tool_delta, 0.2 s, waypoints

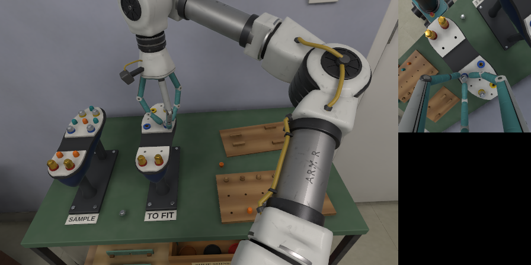R -112 410 504, 0 100 0, -36 0 93, 24, tips 0 -19 199, 16 9 199, -15 9 199. Base. Camera 590, -4 67 74, 100 6 0

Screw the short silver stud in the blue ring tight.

R501500499500500497501t500500500i500500500m500500500 B500500500
